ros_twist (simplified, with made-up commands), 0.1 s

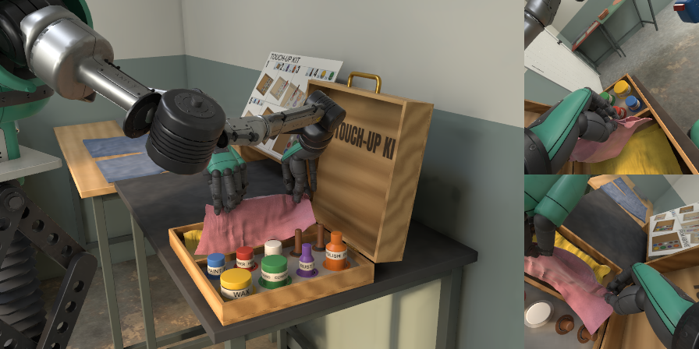R 449 -380 120, -2 -5 -100, 42 90 -6, 0, tips 16 44 123, 22 55 127, 5 53 126, -13 47 122, -28 49 109. L 290 -310 131, -2 -6 -100, 39 92 -6, 0, tips 13 -42 123, 23 -52 125, 2 -53 125, -13 -48 122, -27 -49 109. Base. Camera -354 -1016 509, 70 64 -31, 67 -75 -3

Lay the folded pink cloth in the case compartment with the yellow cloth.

right_twist: {linear: {x: 0.015, y: 0.033, z: -0.025}, angular: {x: -0.06, y: 0.01, z: 0.00}}
right_gripper: {position: 0.000}
right_thumb: {thumb_x: 0.000, thumb_y: 0.000, thumb_z: 0.000}
right_index: {index_x: 0.000, index_y: 0.000, index_z: 0.000}
right_middle: {middle_x: 0.000, middle_y: 0.000, middle_z: 0.000}
right_ring: {ring_x: 0.000, ring_y: 0.000, ring_z: 0.000}
right_little: {little_x: 0.000, little_y: 0.000, little_z: 0.000}
left_twist: {linear: {x: 0.018, y: 0.042, z: -0.023}, angular: {x: 0.00, y: 0.00, z: 0.00}}
left_gripper: {position: 0.000}
left_thumb: {thumb_x: 0.000, thumb_y: 0.000, thumb_z: 0.000}
left_index: {index_x: 0.000, index_y: 0.000, index_z: 0.000}
left_middle: {middle_x: 0.000, middle_y: 0.000, middle_z: 0.000}
left_ring: {ring_x: 0.000, ring_y: 0.000, ring_z: 0.000}
left_little: {little_x: 0.000, little_y: 0.000, little_z: 0.000}
cmd_vel: {linear: {x: 0.000, y: 0.000}, angular: {z: 0.00}}
